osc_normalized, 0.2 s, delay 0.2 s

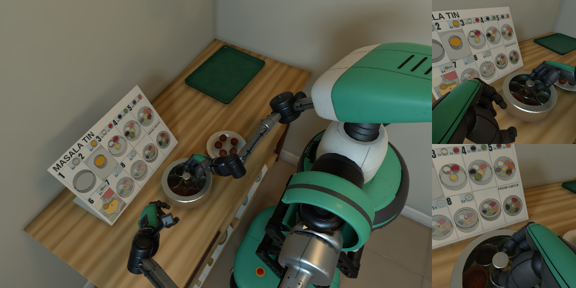R 460 136 83, 39 51 -77, 80 -61 0, 14, tips 15 26 124, 15 65 125, 6 45 63, -10 43 56, -22 41 51. L 404 303 153, -23 -57 -79, -92 38 0, 21, tips 15 -22 124, 15 -72 125, 7 -44 74, -10 -41 66, -21 -39 59. Base. Camera 111 535 999, 29 -51 -81, -87 -50 0

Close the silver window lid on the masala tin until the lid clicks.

[0.000, 0.003, 0.002, 0.000, 0.000, 0.000, 1.00, 0.000, 0.000, 0.000, 0.000, 0.000, 0.000, 0.000, 0.000, 0.000, 0.000, 0.000, 0.000, 0.000, 0.000, 0.000, 0.000, 0.000, 0.000, 0.000, 0.000, 0.000, 0.57, 0.000, 0.000, 0.000, 0.000, 0.000, 0.000, 0.000, 0.000, 0.000, 0.000, 0.000, 0.000, 0.000, 0.000, 0.000, 0.000, 0.000, 0.000]
